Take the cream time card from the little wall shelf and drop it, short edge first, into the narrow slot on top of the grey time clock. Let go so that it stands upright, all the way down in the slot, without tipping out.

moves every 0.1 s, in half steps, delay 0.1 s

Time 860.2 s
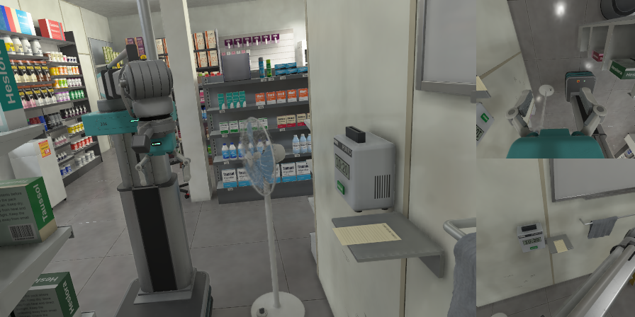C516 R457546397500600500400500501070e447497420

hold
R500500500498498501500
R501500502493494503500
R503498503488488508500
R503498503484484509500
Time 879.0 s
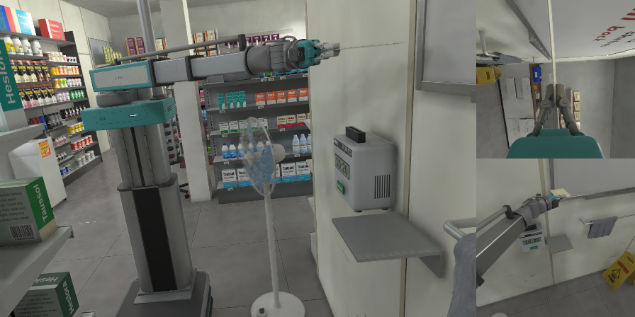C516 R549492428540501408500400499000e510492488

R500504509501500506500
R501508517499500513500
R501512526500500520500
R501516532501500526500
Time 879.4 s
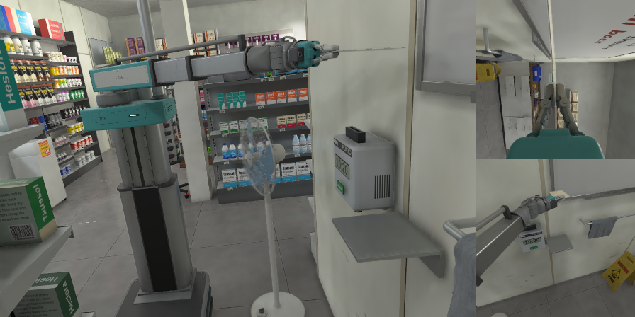C516 R549493431540503408506400500000e510492490

R502522539501500532500
R502524543500500535500
R502524545501500537500
R503524547501500537500
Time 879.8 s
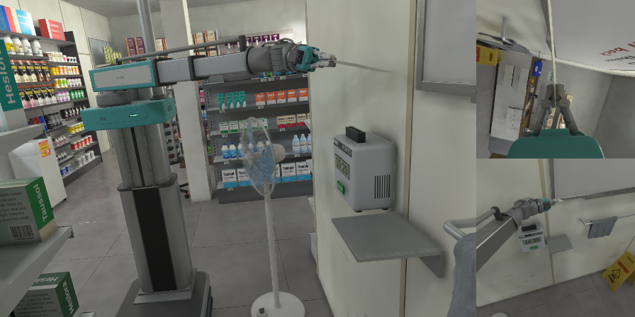C516 R550498439538512408530405499000e511492497

R502522545501500537500
R502522545501498537500
R504522544501500537500
R504520544501500537500
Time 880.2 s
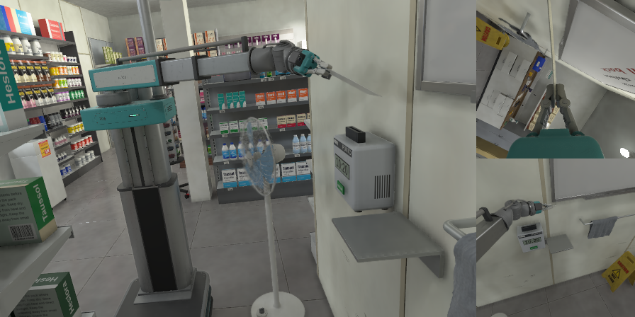C516 R550503449533523408555416499000e513492506

R505518546501500537500
R504518544501500537500
R505516546500500535500
R505516546498500536500
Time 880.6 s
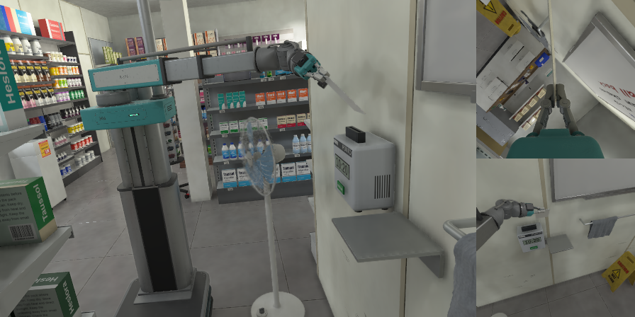C516 R552507460525532409578437499000e518491517

R507516545499500538500
R506514543501500537500
R507510545500498535500
R507508545500500535500
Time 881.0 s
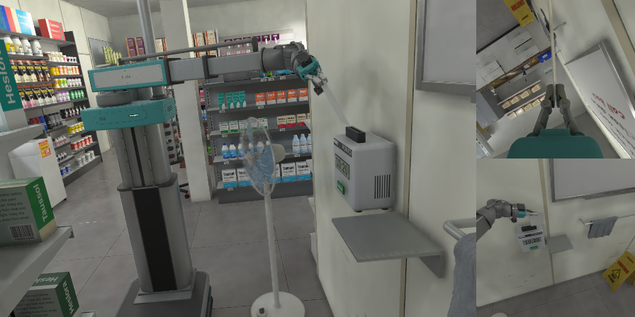C516 R553510469516537409591458499000e522492523

R509508544501500537500
R511506543500500535500
R510504537500500530500
R507502532501500526500
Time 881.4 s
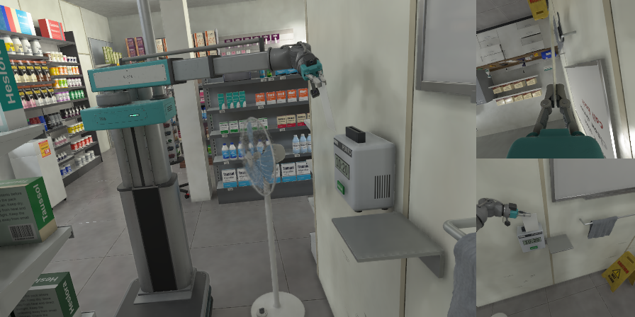C516 R555511479506540409599483499000e528492532

R505500522500500520500
R504500514500500511500
hold
R501500502501500502500
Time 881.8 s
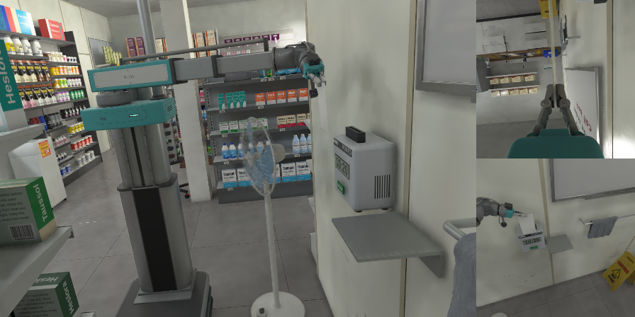C516 R557512483501541409600496499000e533492536

hold
hold
hold
R514498498
R530498500
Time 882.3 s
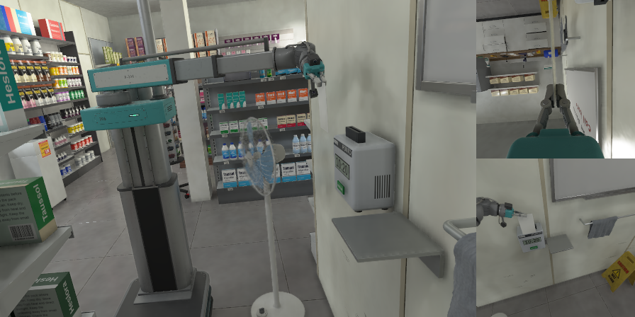C516 R557512483501541409600496499000e533492536

R546500499
R555500500
R556500499
R556500499
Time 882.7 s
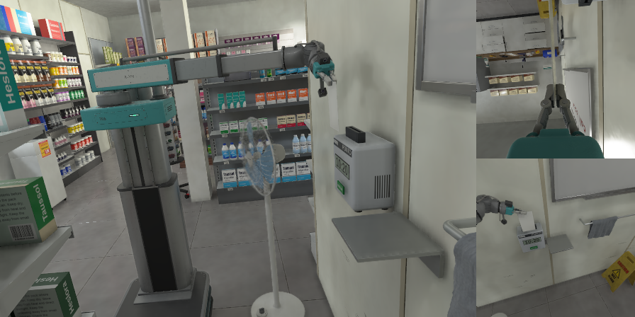C516 R566512483501541409600496499000e542492536

R550500500
R539500500
R527498501
R515498500
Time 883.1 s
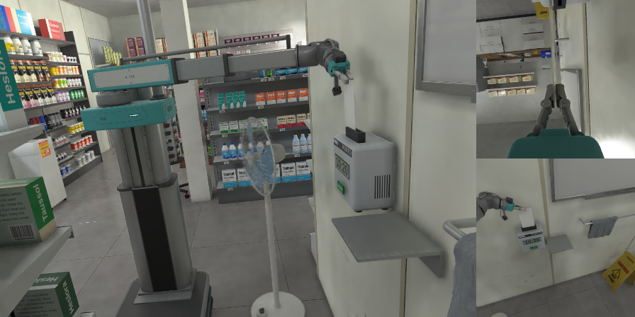C516 R577512482501541409600496499000e553492535

R508500499
hold
R500500500
hold
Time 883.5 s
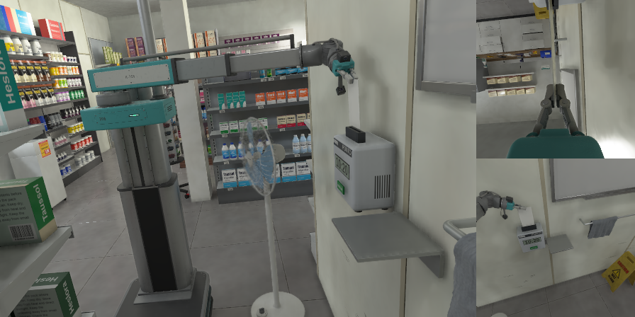C516 R579512482501541409600496499000e555492535

hold
R500504500
R500518500e498518501
R500532500e498532501
R500540500e498540501
R500538500e498538501
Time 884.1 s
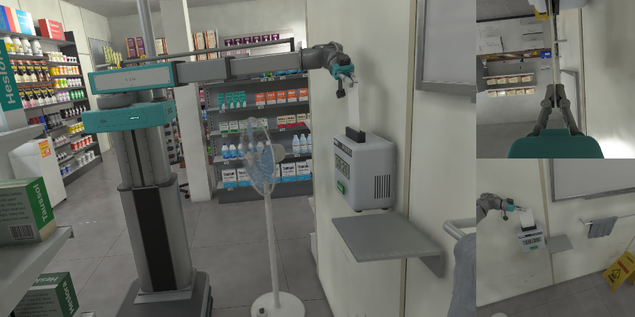C516 R579515482501541409600496499000e555495535

R500526500e498526501
hold
hold
hold
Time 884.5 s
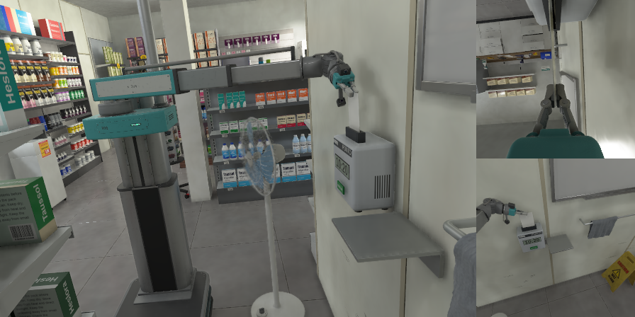C516 R579521482501541409600496499000e555501535

hold
R500498500499500498528
hold
hold
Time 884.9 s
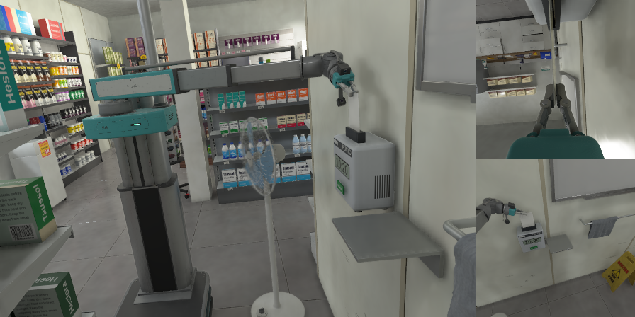C516 R579521482501541409600495499005e555501535

hold
hold
hold
hold
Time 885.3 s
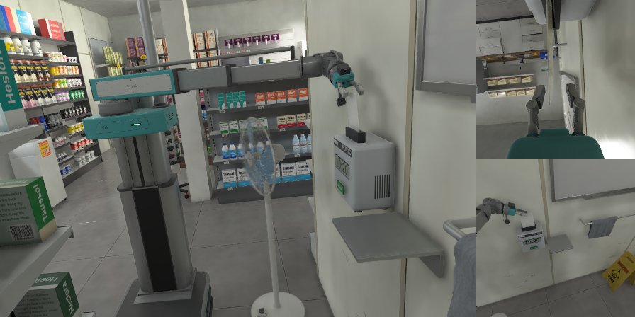C516 R579521482501541409600495499034e555501535

R500486509492500501500
R499470522483500501500
R490458542476500500500
R479454555471500500500
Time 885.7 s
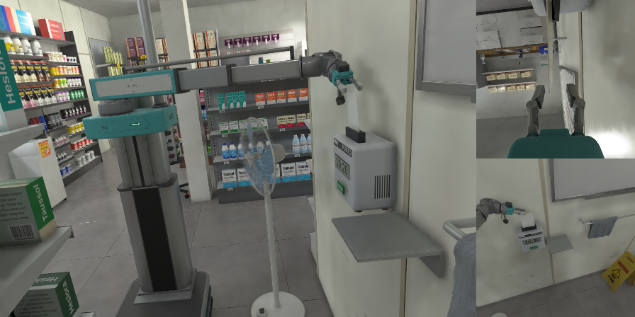C516 R579517486501533406600496500034e555501538

R458462558478500499500
R438478547487500499500
R435488535493500499500
R443494525496500500500
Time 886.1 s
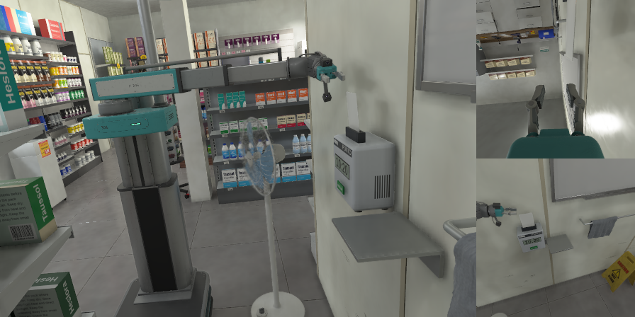C516 R569510497501520402600496500034e546501551

R463498514
R479500507
hold
hold
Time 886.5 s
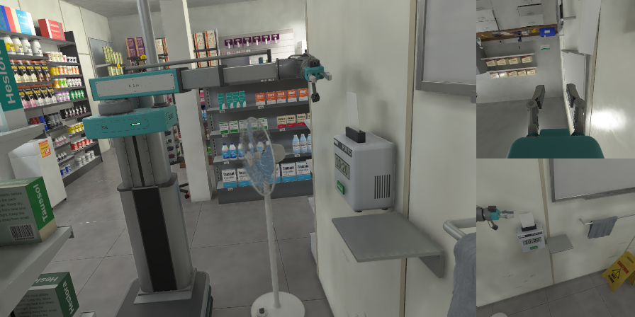C516 R561510500501519402600496501034e537501555

hold
hold
hold
hold
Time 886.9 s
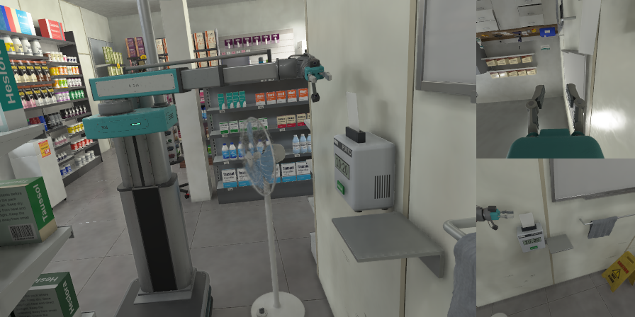C516 R562510500501519402600496500034e537501555

hold
hold
hold
hold
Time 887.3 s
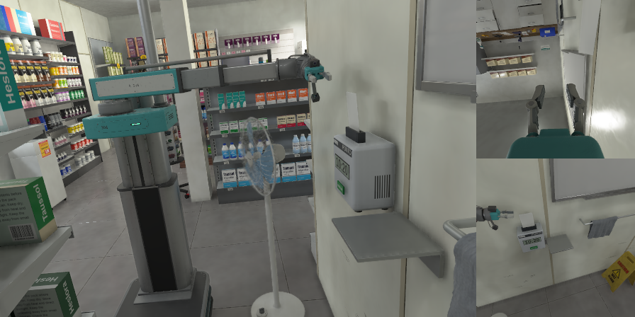C516 R562510500501519402600496500034e537501555

done
